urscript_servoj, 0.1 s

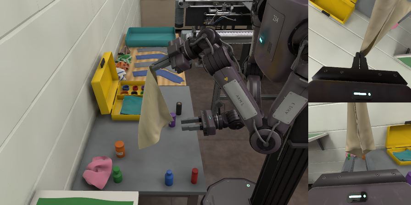R joints -1 -1 -77 79 76 -4 10, 414 71 224, 99 1 -14, 1 -100 0, 32. L joints 17 9 -22 131 -28 -85 -104, 530 62 492, 83 -18 -53, -10 89 -45, 2. Torso joints 930. Base. Camera 503 854 905, 4 -81 -59, -100 -3 -2
servoj([-0.0132, -0.0096, -1.3490, 1.3801, 1.3251, -0.0775, 0.1779]) # right
rq_move(181) # right
servoj([0.2908, 0.1588, -0.3755, 2.2853, -0.4952, -1.4912, -1.8138]) # left
rq_move(251) # left
set_torso([0.930])
set_base([0.000, 0.000, 0.0000])

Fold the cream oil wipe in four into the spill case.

rq_move(253) # left
set_base([0.000, 0.000, 0.0001])
